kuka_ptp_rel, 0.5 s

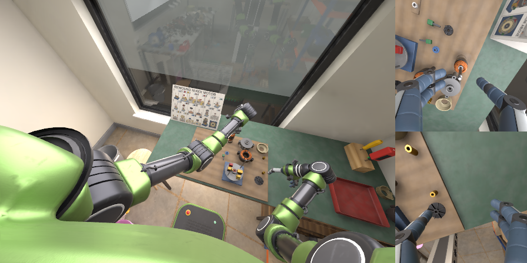R joints 33 6 98 40 -111 85, 454 -387 109, -1 -3 -100, -26 -96 3, 108, tips 0 -63 145, 12 62 146, -12 62 146. L joints -29 41 57 -28 -70 -133, 688 -67 188, -2 0 -100, 97 26 -2, 56, tips 0 37 146, 12 -36 147, -12 -36 147. Torso joints 767. Base. Camera 103 19 912, 54 17 -82, 29 -96 0

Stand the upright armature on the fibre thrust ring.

R: GRIP(108.0)
L: PTP_REL {A1 -0.05, A2 0.74, A3 -9.95, A4 -2.10, A5 8.03, A6 4.98}
L: GRIP(55.6)
